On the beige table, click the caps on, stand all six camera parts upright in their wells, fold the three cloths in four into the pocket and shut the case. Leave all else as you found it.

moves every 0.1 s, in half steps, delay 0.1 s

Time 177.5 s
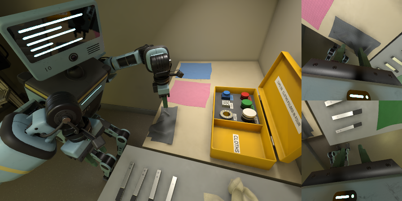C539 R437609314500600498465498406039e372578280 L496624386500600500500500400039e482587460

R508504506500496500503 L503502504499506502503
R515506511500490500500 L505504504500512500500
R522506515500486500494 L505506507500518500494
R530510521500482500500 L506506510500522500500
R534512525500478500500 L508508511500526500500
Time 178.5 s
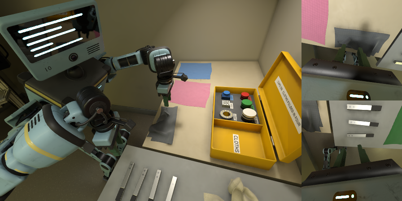C539 R453614326499600499498499400035e389578286 L500627391499600500458500409039e483590464

R540514528501474498500e537496520 L509510513500532500493e502500514
R540514528501476498500 L509508513500532500500
R540512528500476500500 L509508513500532500495
R542514529500474500500 L511510514500532500500
R542514529501474498497 L511510514500532500500
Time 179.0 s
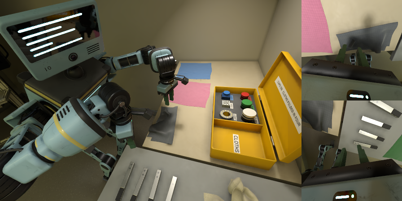C539 R464618333500600499523499403033e400579292 L503630395499600500432500427032e483592468

R540514528501476498507 L509510513500532500500
R540514528500476500500 L509510513500532500500
R540514528500476500500 L509510513500532500503
R540514528501474498500 L509510513500530500500
R538516527501474498500 L510510511500530500495
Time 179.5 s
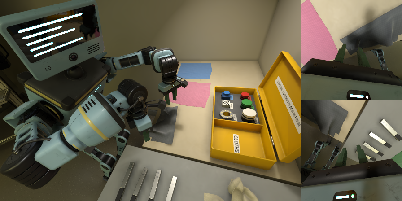C539 R475622341500600500545500411030e411581300 L505633399499600500413500451035e484594471

R537520524500474500500e530504530 L508512511500532500500
R534524521500472500500 L508514511500532500500e500504513
R531528519501472498500 L509516509500530500500e500502509
R528534516501470498500 L508518506500530500500
R527536513501468498500 L506522505500530500500
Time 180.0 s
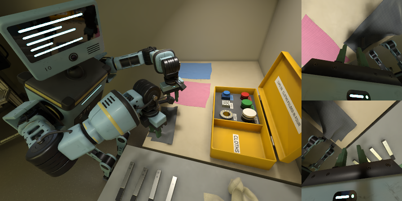C539 R484629347500600500568500427030e418584307 L508637401500600500402500479030e484596473

R526538510500468500500 L505524504500528500500
R525538512498468499500 L505522504500528500500
R523540511498468499500 L506522505500530500500
R523540511501470498500 L506522505498530499500
R524538509501470498500 L507522503498528499500
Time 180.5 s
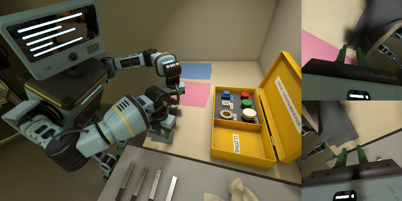C539 R491640351500600500587500450030e424591312 L509643402500600500400500507030e484599475

R522534510500472500500 L505520503500526500500
R518528509500476500500 L505516504500522500500
R514524507500480500500 L503512504500518500500
R511516505500486500500 L502510501500512500500
R507510503501492498500 L500508500500508500500
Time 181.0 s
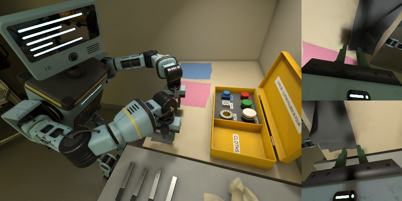C539 R496647353500600500595500470030e427595317 L510647403500600500404500526030e484602476

hold
L500500500
R500500500
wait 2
R500504500 L500502500
R500508500 L500508500
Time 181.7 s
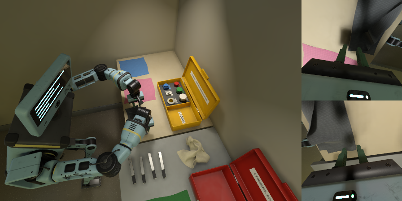C553 R483743366500600500595500530030e446691297 L467743416500600500405500469030e404698461

R500512500 L500514500
R498518501e500502500 L500518500e499502503
R498520501 L500520500
R500518500 L500518500
R500514500 L500514500
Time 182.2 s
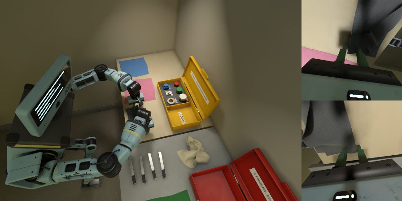C553 R483748366500600500595500530030e446693297 L467748416500600500405500469030e404699462

R500510500 L500510500
hold
R500502500500500500497
R500500500500500500496
hold
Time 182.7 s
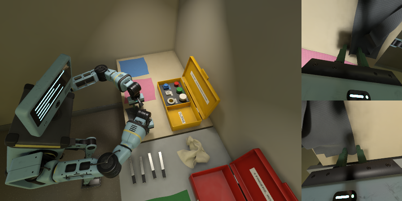C553 R483749366500600500595500530026e446693297 L467749416500600499405500469030e404700462

R500500500500500500503
hold
hold
R503502501500500500496 L502504499500500500496
R505504501500500500490 L503504501500500500491
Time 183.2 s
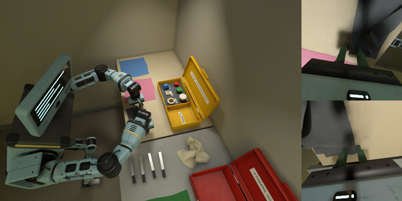C553 R483749366500600500595500530025e446693297 L467749416500600499405500469030e404700461

L505504501
R504504502500500500497 L506504503500500500496
R505504501 L506504503
R505504501500500500495 L505504501500500500495
R505504501 L505504501
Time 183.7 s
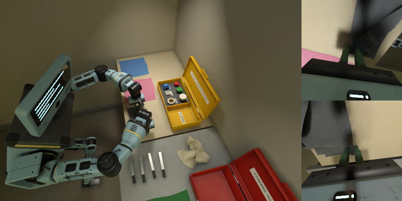C553 R484749367500600501595500530012e446694298 L468749416500600499405499469012e405700461

R504504502500500500497 L504504502500500500497
R504504502 L505504504
R505504501500500500497 L506504503502500499497
R505504501 L506504503
R505504501500500500495 L504504502500500500495
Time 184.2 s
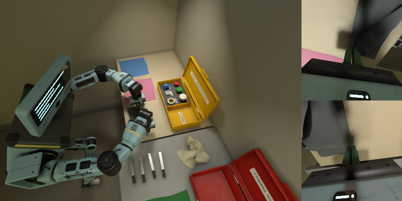C553 R485749367500600501595500530003e446694300 L469749417500600500405500469004e405700460

R505504501 L505504501
L505504501
R503504501 L504504502
hold
hold
hold
